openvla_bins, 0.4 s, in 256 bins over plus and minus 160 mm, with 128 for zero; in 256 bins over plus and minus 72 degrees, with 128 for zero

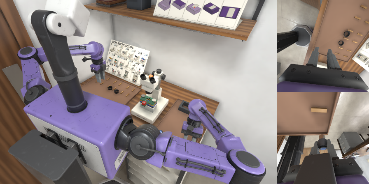R 251 280 797, -16 96 22, 93 22 -28, 28. L -246 -85 1024, 0 77 64, 43 -57 70, 30. Base. Camera 812, 0 -77 -64

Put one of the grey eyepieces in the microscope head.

128 128 128 128 128 128 0 128 128 128 128 128 128 80 128 128 128
